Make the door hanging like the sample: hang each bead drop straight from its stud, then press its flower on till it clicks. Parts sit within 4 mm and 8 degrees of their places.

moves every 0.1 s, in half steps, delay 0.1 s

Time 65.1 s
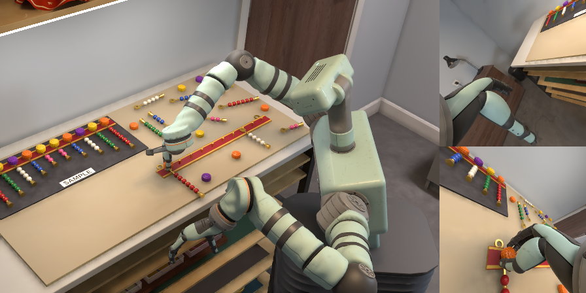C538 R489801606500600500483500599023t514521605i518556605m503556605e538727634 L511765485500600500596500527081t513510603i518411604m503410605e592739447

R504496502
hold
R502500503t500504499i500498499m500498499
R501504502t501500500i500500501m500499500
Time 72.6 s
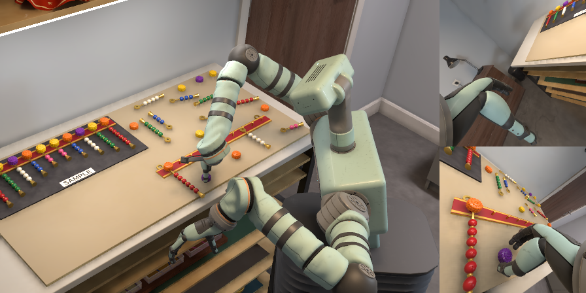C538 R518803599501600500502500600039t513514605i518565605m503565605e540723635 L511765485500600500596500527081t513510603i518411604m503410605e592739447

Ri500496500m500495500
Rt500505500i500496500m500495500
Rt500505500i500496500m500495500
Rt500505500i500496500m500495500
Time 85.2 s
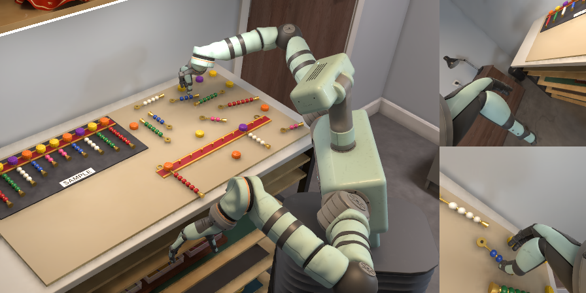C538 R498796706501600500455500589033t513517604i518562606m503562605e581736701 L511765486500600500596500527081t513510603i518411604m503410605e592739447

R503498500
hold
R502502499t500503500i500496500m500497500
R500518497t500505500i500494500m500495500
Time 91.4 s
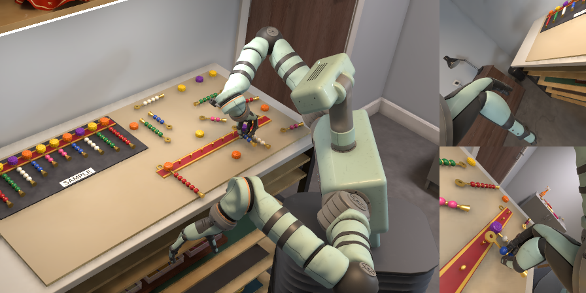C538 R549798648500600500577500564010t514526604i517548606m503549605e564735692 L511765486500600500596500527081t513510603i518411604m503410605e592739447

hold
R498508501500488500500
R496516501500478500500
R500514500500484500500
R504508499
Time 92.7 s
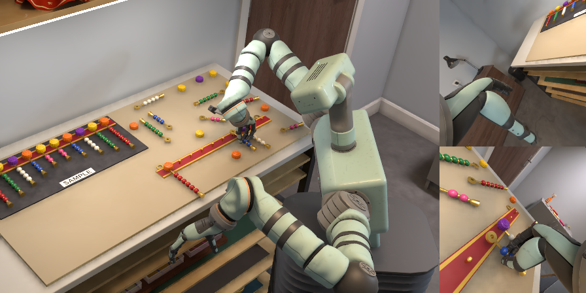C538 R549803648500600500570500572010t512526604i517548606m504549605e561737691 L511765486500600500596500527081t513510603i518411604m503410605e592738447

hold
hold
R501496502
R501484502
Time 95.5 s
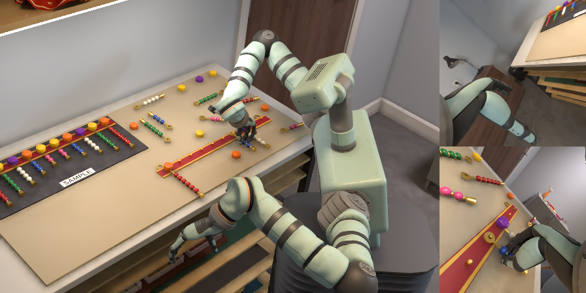C538 R549804647500600500575500566010t513526604i519548606m504550606e562738692 L511765486500600500596500527081t513510603i518411604m503410605e592739447

R501500502t501500500i500499500m500499500
Rt500499500i500501500m500501500
Rt500499500i501502500m500502500
R502496499t500499500m500503500
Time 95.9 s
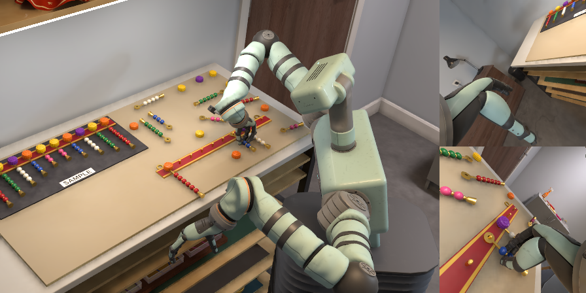C538 R549805648500600500575500566014t514524605i519550607m504551606e562738692 L511765486500600500596500527081t513510603i518411604m503410605e592739447

R502490499t500498500i500503500m500503500
R500470500500502500500t500492500i500511499m500508500
R494450502500510500500t499491500i499512499m500510500
R480448503500528500500t499494500
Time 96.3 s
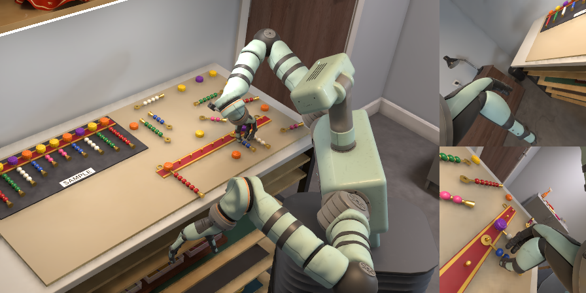C538 R548800647500600500576500565024t513519605i519556606m504556606e562737692 L511765486500600500596500527081t513510603i518411604m503410605e592739447

R463458504500548500500t499499499i499504499m500504499
R453472505500560500500t500501500
R448482506500564500500i499500500
R448486506501564502500
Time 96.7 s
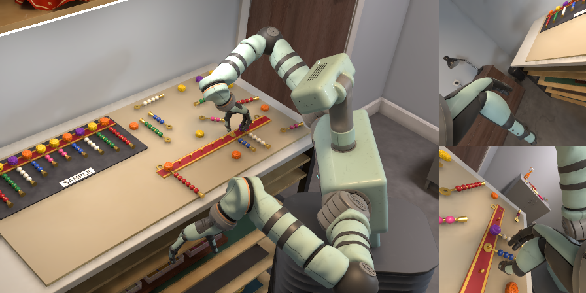C538 R538792648501600499597500526033t513517605i518562605m504562605e563736692 L511765486500600500596500527081t513510603i518411604m503410605e592739447

R450486504501564502500e490512498
R450488504501566502500e489510496
R450490504500566500500
R450492504500566500500
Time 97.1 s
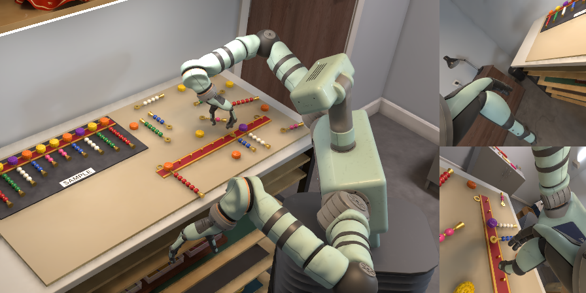C538 R527790649500600500598500482033t513517605i518562606m504562605e562738692 L511765486500600500596500527081t513510603i518411604m503410605e592739447

R449494507501566502500
R448494506501564502500
R450494504500564503500
R450496504500566503500
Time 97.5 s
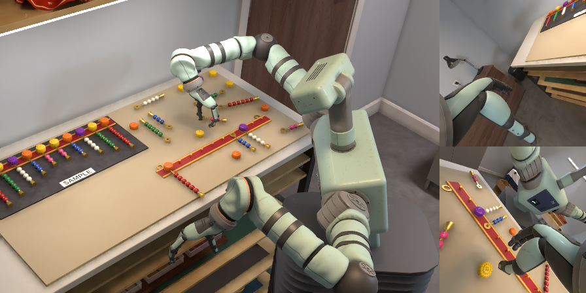C538 R514789651501600500573500431033t513517605i518562606m504562605e561743693 L511765486500600500596500527081t513510603i518411604m503410605e592739447

R450498504501566502500
R450502504500566500500
R450504504498566501500
R450502504500566503500
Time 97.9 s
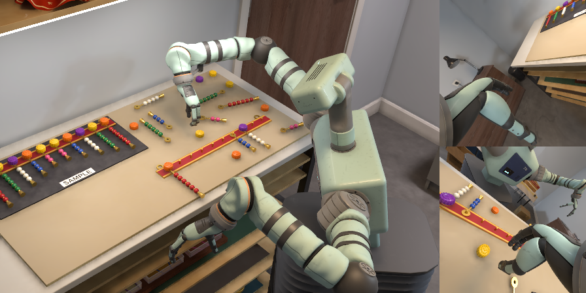C538 R502790652501600500529499404033t513517605i518562606m504562605e561746694 L511765486500600500596500527081t513510603i518411604m503410605e592739447

R450504504501564502500e505502503
R450506504501564502500
R450506504501566502500
R450508504501566502500
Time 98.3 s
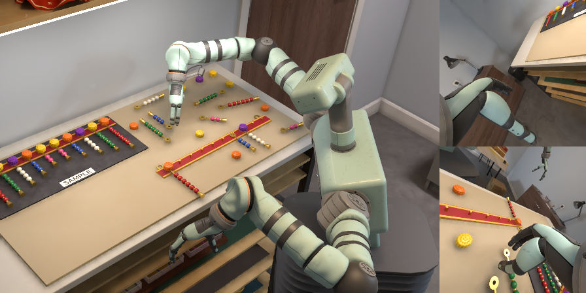C538 R490791653502600500479500402033t513517605i518562606m504562605e562747695 L511765486500600500596500527081t513510603i518411604m503410605e592739447

R450510504501564504500
R456508502501558504500
R463508502501550502500
R470512501501540502500
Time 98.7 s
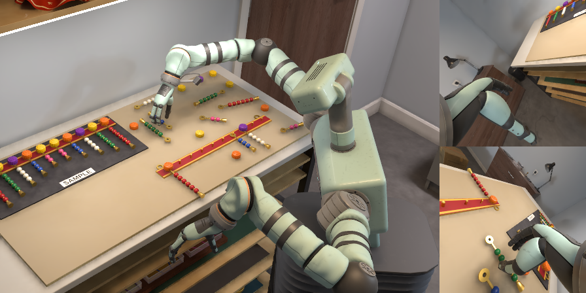C538 R479794654501600499439500421033t513517605i518562606m504562605e561747695 L511765486500600500596500527081t513510603i518411604m503410605e592739447

R479514499501528502500
R492508499501514502500
R500500500
hold
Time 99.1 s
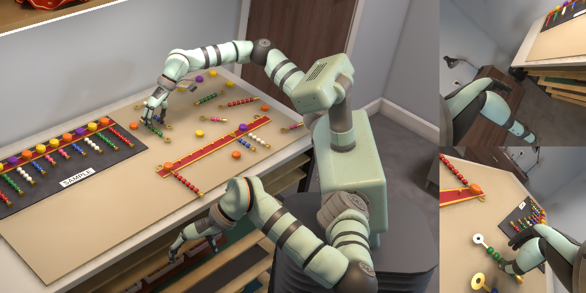C538 R476796654501600500428500430033t513517605i518562606m504562605e561748694 L511765486500600500596500527081t513510603i518411604m503410605e592739447

hold
hold
R503518500t500503500i500496500m500498500
R503538500t500506500i500494500m500495500
R503538500i500494500
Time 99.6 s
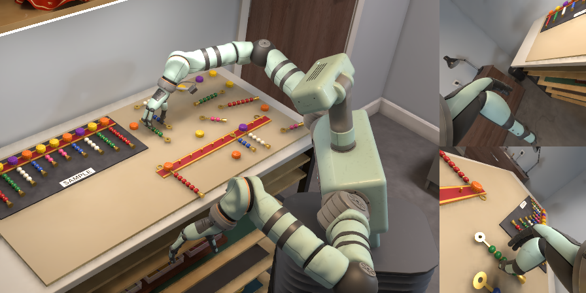C538 R476801654501600500429500430028t513519605i518559606m504560605e560749695 L511765486500600500596500527081t513510603i518411604m503410605e592739447

R503526500t500505500i500494500m500495500
R503512500t500505500i500494500m500495500
Rt500504500i500494500m500495500
Rt500505500i500494500m500495500
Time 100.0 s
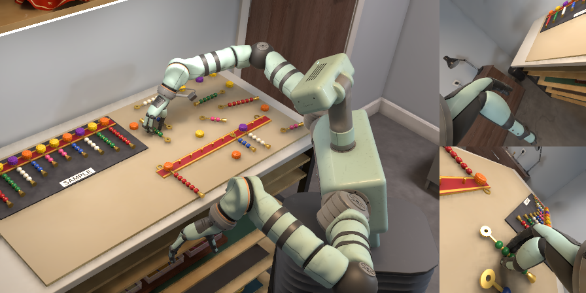C538 R476805654500600500429500430016t513525605i518552606m504554605e560751695 L511765486500600500596500527081t513510603i518411604m503410605e592739447

Rt500505500i500493500m500495500
Rt500500499i500499499m500495500
Rt500503499i500496499m499500500
Rt500510497i500492497m500499499
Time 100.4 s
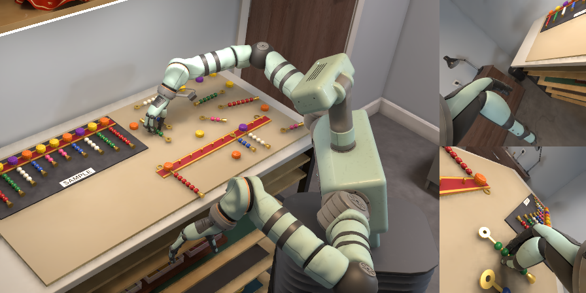C538 R476805654500600500429500430013t513525605i518550606m504550606e560751695 L511765486500600500596500527081t513510603i518411604m503410605e592739447

R503498500t501517495i499489496m500498498
Rt502520493i499487495m500495497
Rm500495498
R502492499t502518494
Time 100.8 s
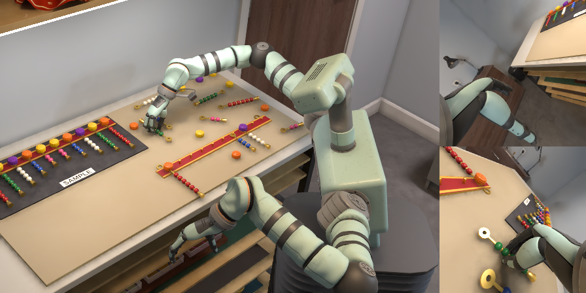C538 R476805654500600500429500430010t512527604i518549606m503551605e560751695 L511765486500600500596500527081t513510603i518411604m503410605e592739447

R503470498500496500500
R505446493500488500500
R515448483500470500500
R522462473500452500500
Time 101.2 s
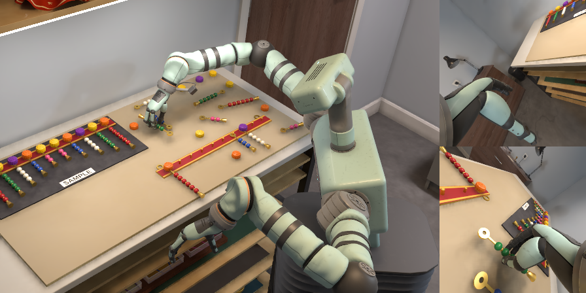C538 R478797652500600500437500422011t512527605i518549606m503551605e560749694 L511765486500600500596500527081t513510603i518411604m503410605e592739447

R524476466500440500500
R524486463500434500500
R527492463500434500500
R527492463500434500500
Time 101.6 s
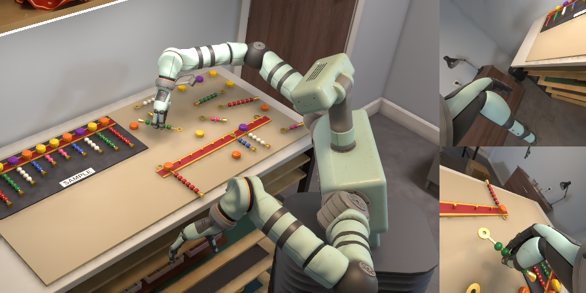C538 R482794645500600500475500403011t512527605i518549606m503551605e556749691 L511765486500600500596500527081t513510603i518411604m503410605e592739447

R527492463500434500500
R527494463500434500500
R527494463500434500500
R527494463500434500500
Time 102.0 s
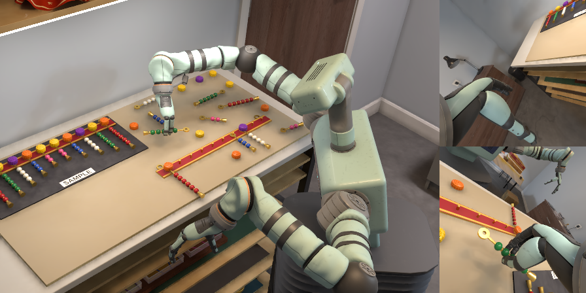C538 R488792636500600500531500405011t512527605i518549606m503551605e547749681 L511765486500600500596500527081t513510603i518411604m503410605e592739447

R527496463500434500500t504518494
R528498465500434500500
R528498465500434500500
R527496463500434500500
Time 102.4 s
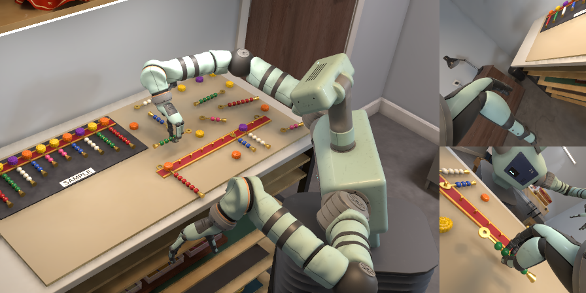C538 R494792628500600500574500433010t513527605i518549606m503551605e540746671 L511765486500600500596500527081t513510603i518411604m503410605e592739447

R527498463500434500500
R528500465500434500500
R528500465500436500500
R527500463500436500500
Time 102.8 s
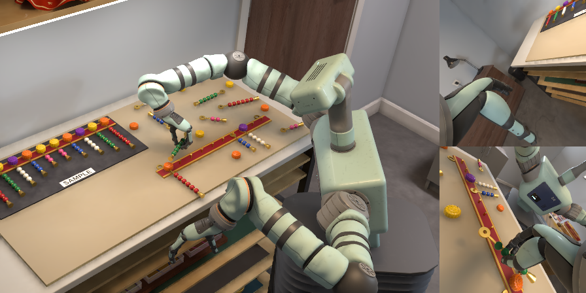C538 R498793621500600500596500471010t513527605i518549606m503550605e537743663 L511765486500600500596500527081t513510603i518411604m503410605e592739447

R528500465500434500500
R528500465500434500500
R528502465500434500500
R527502466500436500500
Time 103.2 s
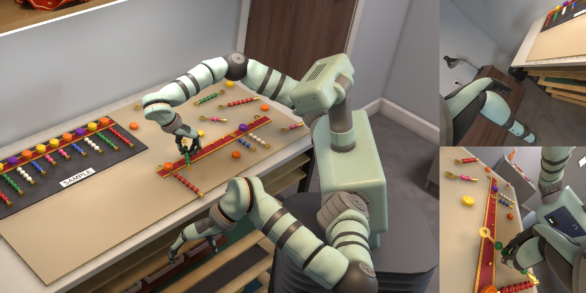C538 R505794611500600501596500527010t513527605i518549606m503550605e535736649 L511765485500600500596500527081t513510603i518411604m503410605e592739447

R525502470500442500500
R523506474497450500500
R518512481497462500500
R513514487500474500500
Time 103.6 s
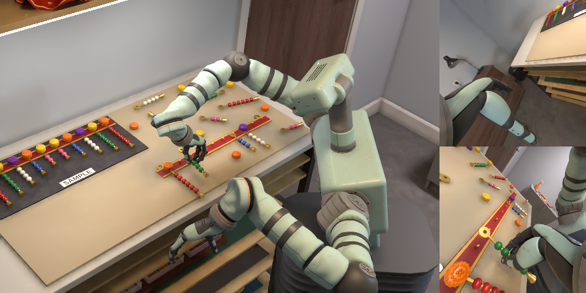C538 R509796605500600500579500562010t513527605i518549606m503550605e535733643 L511765485500600500596500527081t513510603i518411604m503410605e592739447

R506508495500486500500
R503500500
hold
hold
hold
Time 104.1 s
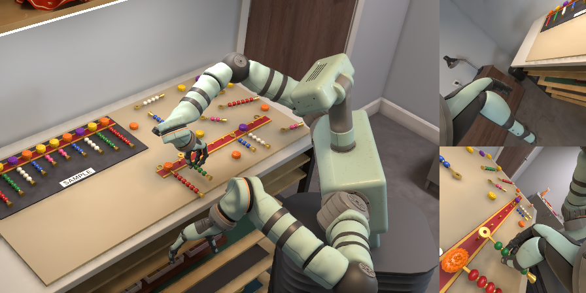C538 R509797604500600500575500566010t513527605i518549606m503550605e535733641 L511765485500600500596500527081t513510603i518411604m503410605e592739447

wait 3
R501512502500496500500
R500524500500494500500t502518494
R503518500
R504508502
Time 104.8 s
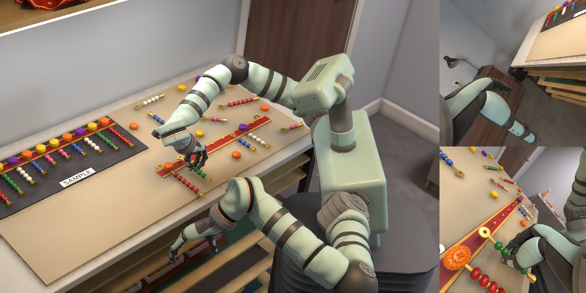C538 R509800604500600500573500568010t513527605i518549606m503550605e535735641 L511765485500600500596500527081t513510603i518411604m503410605e592739447

R505504503
R504502505
hold
R502502503
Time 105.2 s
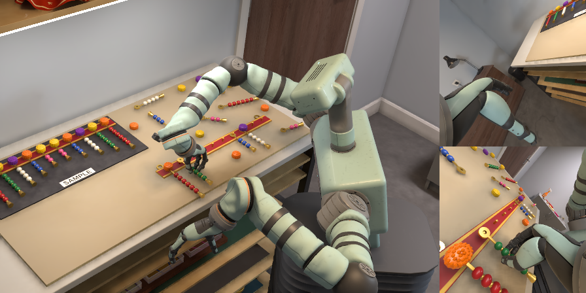C538 R509802604500600500573500568010t513527605i518549606m503551605e534736642 L511765485500600500596500527081t513510603i518411604m503410605e592739447

R501504502
R503504500
R503506500
R504506502
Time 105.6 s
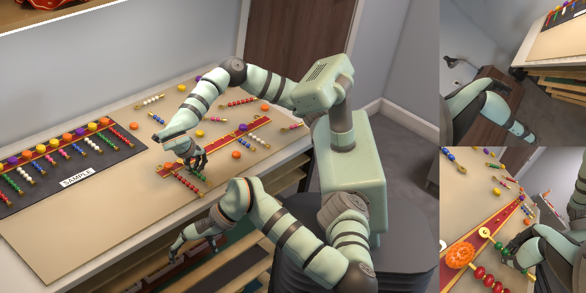C538 R509803604500600500573500568010t513527605i518549606m503551605e534737641 L511765485500600500596500527081t513510603i518411604m503410605e592739447

R502504503
hold
hold
hold
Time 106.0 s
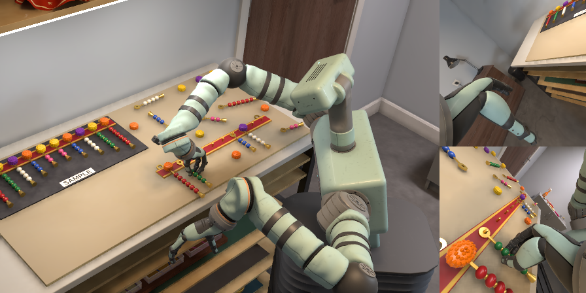C538 R509805604501600500573500568010t513527605i518549606m503551605e534738642 L511765485500600500596500527081t513510603i518411604m503410605e592739447

Rt501509498i499493498m500497499
R503498500t501500500i500499500m500499500
Rt500499500i500501500m500501500
Rt500499500i500502500m500502500
R502496503t500499500i500502500m500503500
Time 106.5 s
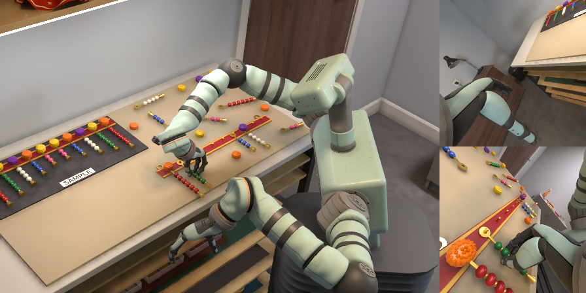C538 R509805604501600500573500568014t513525605i518551606m503551605e534738641 L511765485500600500596500527081t513510603i518411604m503410605e592739447

R502490503t500498500i500503500m500503500
R501470504500502500500t500493499i500509499m500508500
R499450508500510500500t500492499i500510499m500509500
R495448522498528501500
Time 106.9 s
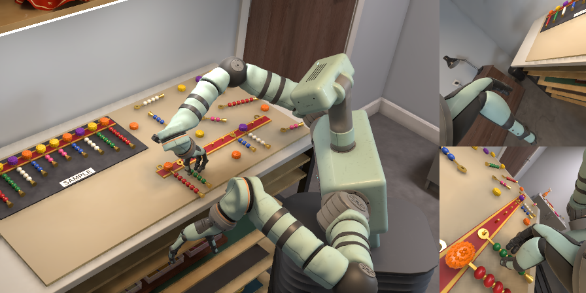C538 R509800604501600500574499567023t513521605i518556606m503557605e535734642 L511765485500600500596500527081t513510603i518411604m503410605e592739447

R487458538500548500500t500497500
R481470546500560500500
R479480550500564500500
R482486551500566500500
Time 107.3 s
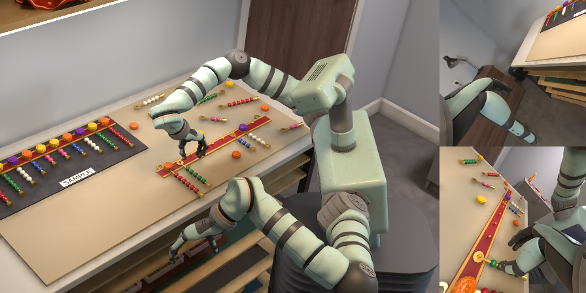C538 R505792612500600500594500534033t513516604i518562605m503562605e536734651 L511765486500600500596500527081t513510603i518411604m503410605e592739447

R480488549500566500500
R480488549500564500500
R482490551500566500500
R482492551500566500500
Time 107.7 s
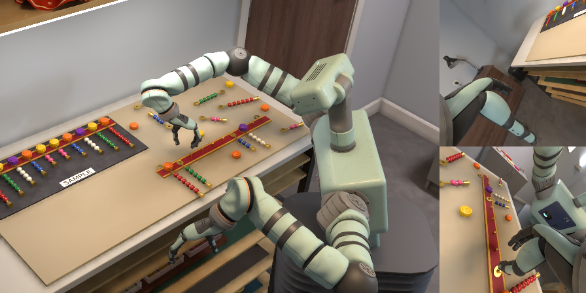C538 R500790623500600500599500484033t513516604i518562605m503562605e539739663 L511765485500600500596500527081t513510603i518411604m503410605e592739447

R480492549500566500500
R480494549500566500500
R480496549501564502500
R480496549501564502500
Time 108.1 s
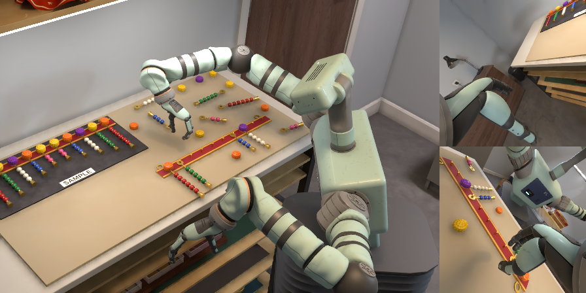C538 R495789634500600500578500438033t513516604i518562605m503562605e543743674 L511765486500600500596500527081t513510603i518411604m503410605e592739447

R480498549500566500500
R480500549500566500500
R480502549500566500500
R480504549500566500500e532506536
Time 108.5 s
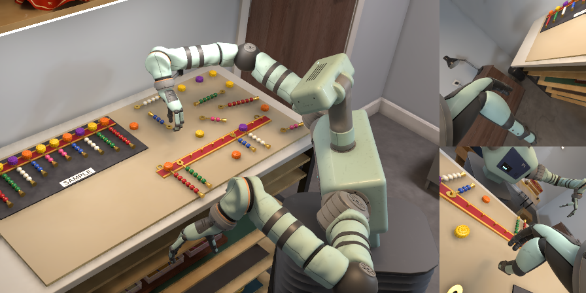C538 R490789645500600500538500407033t513516604i518562605m503562605e550747684 L511765486500600500596500527081t513510603i518411604m503410605e592739447

R482504548500566500500
R481504546500566500500
R479506547500566500500
R480508549500566500500
